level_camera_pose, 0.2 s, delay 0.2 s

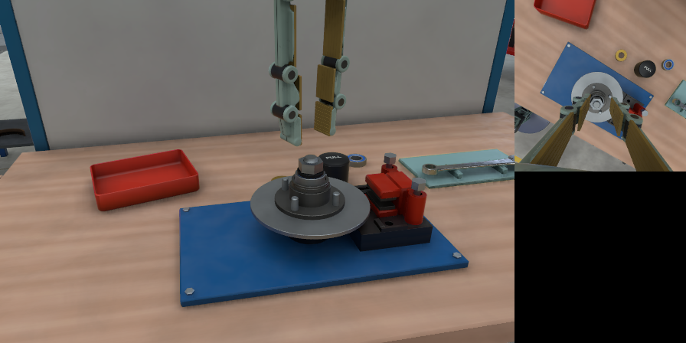R 64 192 541, 0 100 1, 84 -1 55, 46. Camera 372, -1 44 90, 100 3 0
R516548385500600501584499555046

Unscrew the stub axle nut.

R517551381500600500599500517046
